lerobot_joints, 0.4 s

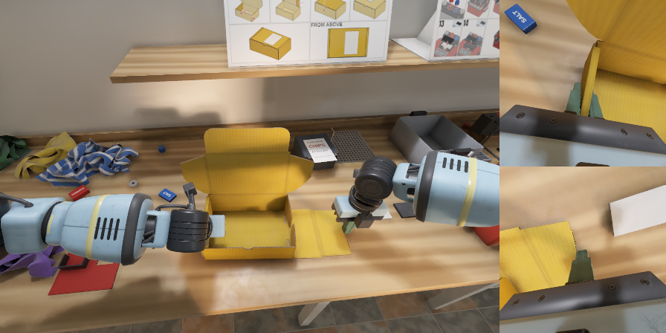R joints 99 48 -104 99 78 -70 52, 474 -269 12, 0 -1 -100, 4 -100 1, 0. L joints 90 32 -102 114 30 -78 95, 480 114 25, 55 1 -84, 2 -100 0, 10. Torso joints 454. Base. Head 0 46. Camera 163 -1 571, 70 0 -71, 0 -100 0
{"right_j1.pos": 98.9, "right_j2.pos": 47.9, "right_j3.pos": -103.6, "right_j4.pos": 98.7, "right_j5.pos": 77.9, "right_j6.pos": -70.2, "right_j7.pos": 51.8, "right_grip.pos": 0, "left_j1.pos": 90.2, "left_j2.pos": 32.4, "left_j3.pos": -102.0, "left_j4.pos": 113.8, "left_j5.pos": 30.4, "left_j6.pos": -77.5, "left_j7.pos": 95.3, "left_grip.pos": 9, "t1.pos": 453.9, "forward.pos": 0.0, "left.pos": 0.0, "turn_left.pos": 0.0, "pan.pos": -0.1, "tilt.pos": 45.6}

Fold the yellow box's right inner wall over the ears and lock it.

{"right_j1.pos": 99.3, "right_j2.pos": 47.8, "right_j3.pos": -103.1, "right_j4.pos": 98.7, "right_j5.pos": 78.5, "right_j6.pos": -70.5, "right_j7.pos": 51.5, "right_grip.pos": 0, "left_j1.pos": 88.5, "left_j2.pos": 31.9, "left_j3.pos": -103.5, "left_j4.pos": 112.3, "left_j5.pos": 25.7, "left_j6.pos": -76.4, "left_j7.pos": 97.1, "left_grip.pos": 8, "t1.pos": 452.8, "forward.pos": 0.0, "left.pos": 0.1, "turn_left.pos": 0.0, "pan.pos": -0.1, "tilt.pos": 45.6}
